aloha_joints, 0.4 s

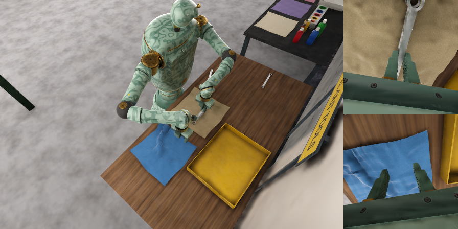R joints 82 75 -73 110 -130 110 -92, 448 -399 105, 0 1 -100, 100 0 0, 48. L joints 88 -9 -91 80 111 -107 32, 413 -127 50, 0 -1 -100, 100 -3 0, 11. Torso joints 263. Base. Camera 760 -791 1106, -38 40 -83, 77 64 -5
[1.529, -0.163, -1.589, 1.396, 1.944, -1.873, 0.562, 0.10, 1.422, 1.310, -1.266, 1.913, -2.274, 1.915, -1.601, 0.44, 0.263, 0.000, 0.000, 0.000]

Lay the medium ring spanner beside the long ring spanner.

[1.479, -0.165, -1.609, 1.372, 1.881, -1.838, 0.531, 0.00, 1.423, 1.310, -1.266, 1.914, -2.274, 1.915, -1.600, 0.44, 0.263, 0.000, 0.000, 0.000]
